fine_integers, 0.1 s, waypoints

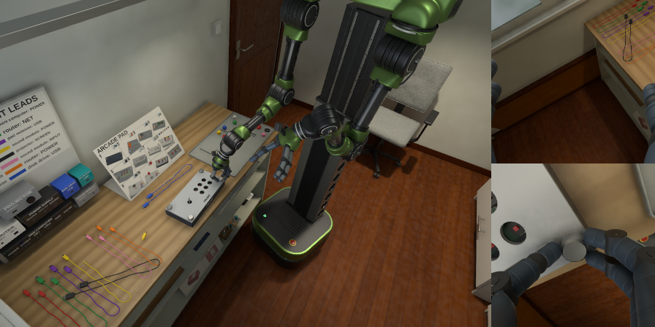R 496 -200 63, -1 0 -100, -100 9 1, 20, tips 0 -19 146, 12 18 147, -12 18 147. L 597 166 522, 85 5 -53, -16 -93 -34, 126, tips 0 75 145, 12 -75 147, -12 -74 146. Base. Camera 1092 574 1184, -49 -50 -72, -76 65 7
49626,-20030,6285,21187,-23140,-61,1986,0,-1901,14615,1152,1756,14674,-1151,1835,14681,59738,16567,52192,-25228,4505,-13900,12610,0,7513,14530,1151,-7450,14661,-1152,-7433,14612,0,0,0

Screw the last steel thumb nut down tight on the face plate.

49591,-20035,6267,15324,-27396,-67,103,0,-446,13926,1152,754,14273,-1152,780,14283,59716,16556,52205,-25296,4566,-13920,12610,0,7453,14517,1151,-7444,14667,-1152,-7427,14617,-49,-37,2
